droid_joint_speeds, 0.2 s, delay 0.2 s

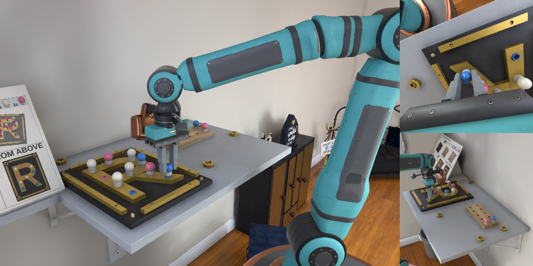R joints -31 -15 123 0 72 46, 424 221 59, 0 0 -100, 26 97 0, 24. Camera -68 849 437, 50 -80 -33, -85 -53 1

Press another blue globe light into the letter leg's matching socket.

[0.00, -0.01, 0.00, 0.00, 0.00, 0.00, 1.00]
